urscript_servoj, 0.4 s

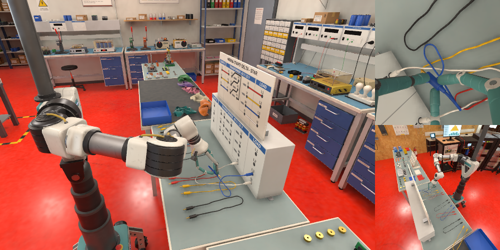R joints 92 39 -113 117 52 -75 -26, 627 -138 918, 44 -13 -89, -35 89 -30, 15, tips 0 -20 200, 10 1 196, -11 2 196. Torso joints 394. Base. Camera 283 -884 1619, 24 85 -48, 96 -28 -1
servoj([1.6065, 0.6723, -1.9732, 2.0364, 0.9002, -1.3058, -0.4592])
rq_move(234)
set_thumb([0.000, -0.020, 0.200])
set_index([0.010, 0.001, 0.196])
set_middle([-0.011, 0.002, 0.196])
set_torso([0.394])
set_base([0.000, 0.000, 0.0000])

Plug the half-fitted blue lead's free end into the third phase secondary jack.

servoj([1.6702, 0.4556, -2.1252, 1.8484, 0.7722, -1.1087, -1.0898])
rq_move(239)
set_index([-0.008, -0.001, 0.189])
set_middle([0.008, -0.001, 0.190])
